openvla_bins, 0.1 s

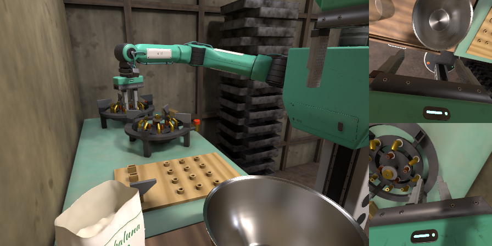R -224 -72 882, 0 94 33, -74 22 -64, 30. L 227 -51 280, 1 95 32, -40 -29 87, 110. Base. Camera 420, 0 -95 -32

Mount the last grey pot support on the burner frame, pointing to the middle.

134 138 110 128 156 137 69 128 128 128 128 128 128 255 128 128 128
